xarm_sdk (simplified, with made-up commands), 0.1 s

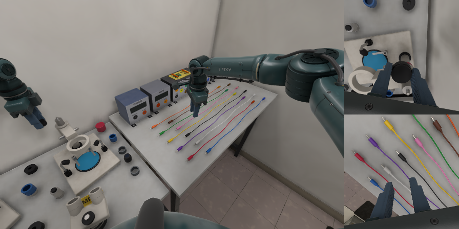R 593 -163 962, 0 0 -100, 99 12 0, 28. L 566 443 991, 0 0 -100, 94 34 0, 33. Base. Camera 113 -10 1374, 75 -9 -65, -12 -99 0
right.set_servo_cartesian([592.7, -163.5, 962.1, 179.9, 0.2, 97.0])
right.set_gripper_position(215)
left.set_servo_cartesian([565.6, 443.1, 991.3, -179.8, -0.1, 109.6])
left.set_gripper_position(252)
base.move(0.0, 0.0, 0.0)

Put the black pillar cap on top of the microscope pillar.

right.set_servo_cartesian([592.6, -163.5, 962.3, 179.8, 0.1, 97.0])
left.set_servo_cartesian([592.9, 418.1, 1011.1, -179.9, -0.1, 117.7])
left.set_gripper_position(0)
base.move(0.0, 0.1, 0.0)
